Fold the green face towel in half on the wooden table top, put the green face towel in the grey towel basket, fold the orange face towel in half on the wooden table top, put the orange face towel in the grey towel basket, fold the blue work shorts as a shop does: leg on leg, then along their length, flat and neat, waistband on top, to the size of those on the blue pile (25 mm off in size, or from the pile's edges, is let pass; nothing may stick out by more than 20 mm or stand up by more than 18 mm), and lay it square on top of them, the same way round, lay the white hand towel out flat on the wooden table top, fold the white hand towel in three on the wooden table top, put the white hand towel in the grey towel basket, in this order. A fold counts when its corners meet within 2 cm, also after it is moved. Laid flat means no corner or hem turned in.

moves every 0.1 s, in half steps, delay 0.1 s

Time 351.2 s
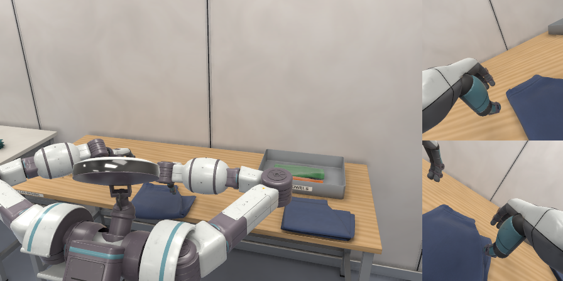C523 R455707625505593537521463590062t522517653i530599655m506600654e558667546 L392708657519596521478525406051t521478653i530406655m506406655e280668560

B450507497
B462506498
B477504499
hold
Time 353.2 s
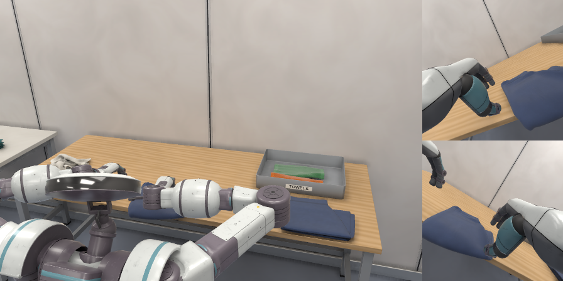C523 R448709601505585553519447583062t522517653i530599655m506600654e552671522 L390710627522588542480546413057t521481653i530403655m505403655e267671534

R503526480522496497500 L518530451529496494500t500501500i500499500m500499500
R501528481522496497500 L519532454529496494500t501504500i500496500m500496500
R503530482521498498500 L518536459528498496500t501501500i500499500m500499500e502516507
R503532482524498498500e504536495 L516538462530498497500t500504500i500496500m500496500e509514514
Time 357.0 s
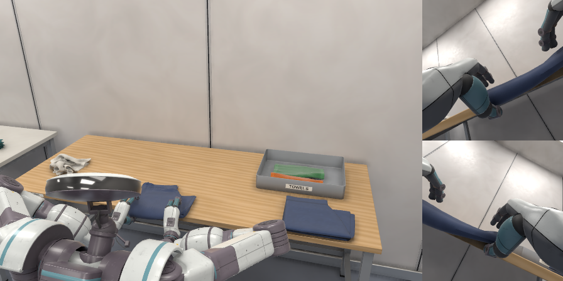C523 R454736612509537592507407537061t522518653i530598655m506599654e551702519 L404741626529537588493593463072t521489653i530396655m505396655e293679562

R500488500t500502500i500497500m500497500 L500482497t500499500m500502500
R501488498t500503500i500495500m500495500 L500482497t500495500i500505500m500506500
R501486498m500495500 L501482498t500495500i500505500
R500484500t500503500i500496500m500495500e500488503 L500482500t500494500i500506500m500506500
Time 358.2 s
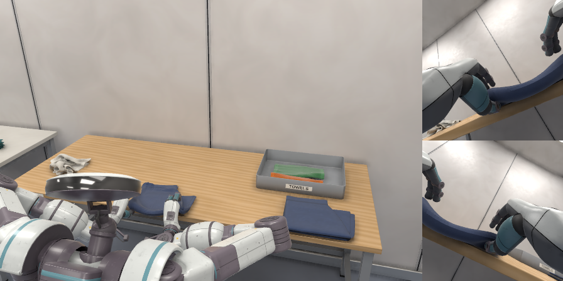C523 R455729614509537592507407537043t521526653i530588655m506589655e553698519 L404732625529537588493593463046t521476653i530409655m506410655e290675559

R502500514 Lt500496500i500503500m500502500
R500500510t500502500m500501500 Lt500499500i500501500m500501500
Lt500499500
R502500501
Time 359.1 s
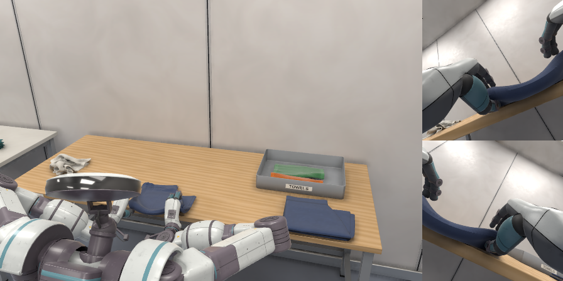C523 R456729617509537592507407537041t522528653i530589655m506589655e552698519 L404732626529537588493593463040t521473653i530412654m506412655e290675559

Rt500501500i500498500m500499500e496496505 L500502500t500499500i500501500m500501500
R499502502t500503500i500497500m500497500 L500502500t500497500i500503500m500504500
R502504501t500504500i500496500m500495500 L500504500t500496500i500504500m500505500
Ri500494500m500495500 L501504498i500504500m500505500
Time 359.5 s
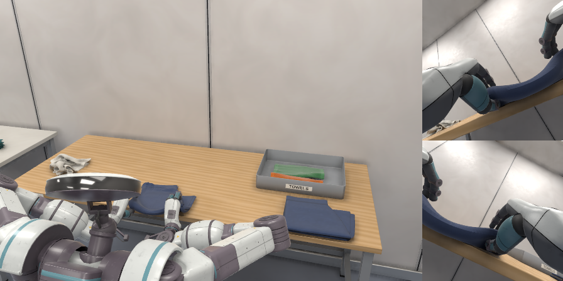C523 R455729617509537592507407537035t522531653i530585655m506586655e552698520 L404733626529537588493593463035t522470653i530414654m506415655e290675559

R500504500t500504500i500495500m500495500 Lt500496500i500504500m500505500
Rt500503499i500497499m500499499 L500502500t500496500i500504500m500505500
R499502502t500510498i500494498m500496499 L498504499t500496500i500504500
R500502503t501517496i500490497m500495498 Lt500496500i500505500m500504500
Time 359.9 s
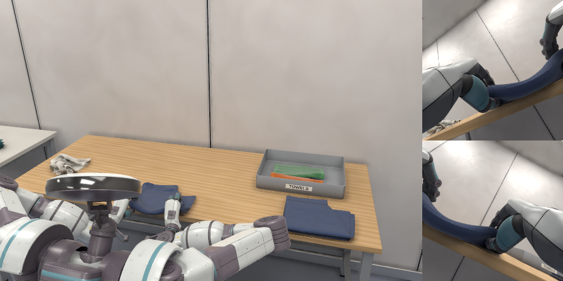C523 R455730617509537592507407537025t522535653i530579654m506581654e552699520 L404733626529537588493593463025t522466653i530420654m506421655e290676560

R500504500t501517495i500490497m500494498 L500502500t499496500i500505500m500503500
R500504500i500492498m500495499 L500502500t499496500i500505500m500504500
Rt501509497 L500504500t500495500i500504500m500504500
R499502502i500494499 Lt500495500i500504500m500505500
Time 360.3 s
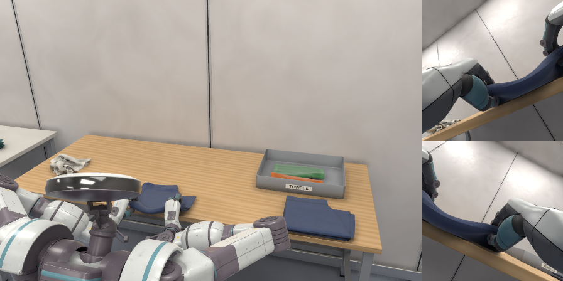C523 R455731617509537592507407537008t523546650i530573652m506576653e552699520 L404734625529537588493593463016t521462653i530425655m506425655e291676560

R500504500i500493498m500497499 L498502499t500495500i500504500
R500504500t501510497m500496499 L500502497t500494500i500505500m500504500
Ri500493498 L501504498t500494500i500506500m500506500
R499502502 Lt500494500i500506500
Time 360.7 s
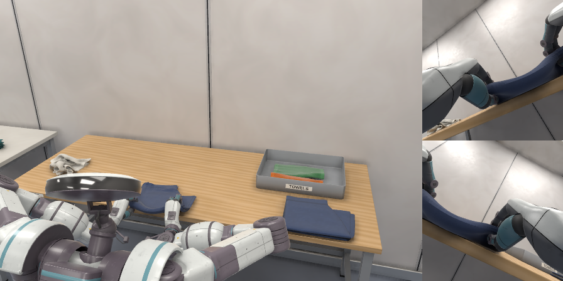C523 R455731617509537592507407537007t523546651i530572653m506575653e552699520 L404734625529537588493593463007t521457654i530429655m506430655e291676560

Ri499492498 L500502500t500493499i500507499m500506499
Rt500511497 Lt500496499i500508499m500507499
Rm500497500 Lt501493498i500506498m500502499
Lt501485496i500510497m500504498
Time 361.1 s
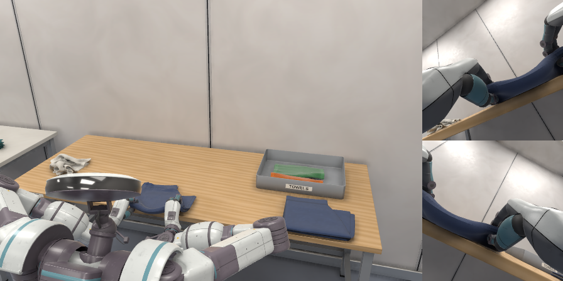C523 R455731617509537592507407537007t522546651i529572653m506574653e551700520 L404735625529537588493593463003t521457655i530432656m506435655e291676560

Rt501512496i500491497m500496499 Lt502477493i499514494m501506497
Rt501513496 Lt503472491i499514494m501507496
Li499514494
Rm500496499 Lm500506497
Ri500490497
R502496501499500502500 L499496502499500502500
R500488503494500501500 L500484503494500501500
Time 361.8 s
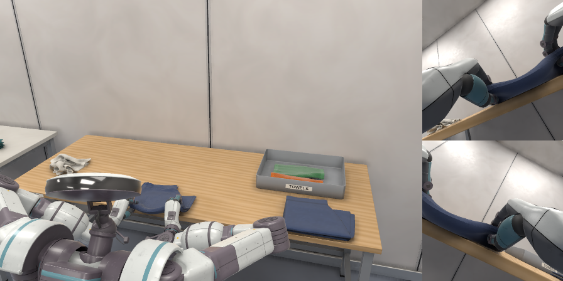C523 R455731617509537592507407537006t522546652i529572654m506573654e551700520 L404735625529537588493593463001t521457655i530436655m506437654e291676560

R502476504489500502500t501514496m501495499e506474499 L502470504489500502500
R502462507485498504500i500490497e512456497 L502456507485498504500m501506497
R503454510482498504500m500495498e514450495 L503448510481498506500
R502454511479498505500t501515495i500489497e514452495 L503446512479500505500
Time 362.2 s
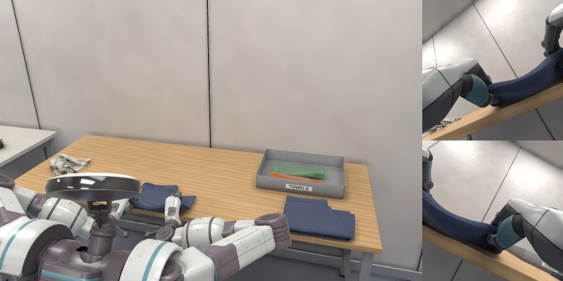C523 R456727618508544590509410543006t523546652i529572654m506572654e553695519 L404730626528544586491590457000t521458655i530436655m506437654e288672558

R502454514479498505500t501516495i500489496m500495498e511452495 L504446515480500503500
R504456515480498503500e509454494 L504450515480500503500
R505454516483500503500i499489496e504454498 L504450518482500504500
R506456519483500503500m500495498e504458498 L505452521484500505500
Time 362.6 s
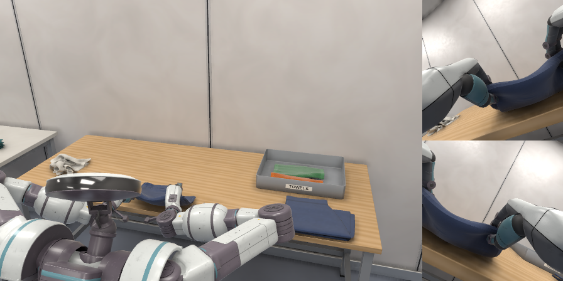C523 R456718621505556583511417555006t523545653i530571654m506572654e555685518 L405720629526556578489582444000t520458655i530436655m506437654e285663553

R505454524483500503500e499456502 L507452525485500504500
R507454528485502504500t501517494i500489496m500495498e499454502 L509452529486500502500
R507456528485502504500e495456504 L509456529485502504500
R509454531485500504500e497456500 L508456530485502504500
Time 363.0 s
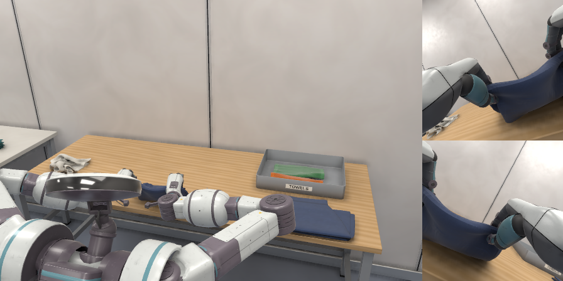C523 R457710625505566575513425565006t523545653i529571654m506571654e555676518 L406711634524565572487575435000t520458655i530437655m506437654e284655551

R509456531485500504500e493458502 L508456533485500504500
R511456533486502502500e493458502 L510456534486500502500
R511456533486502502500 L511456535486502502500
R511460533485500504500 L510460534485502504500
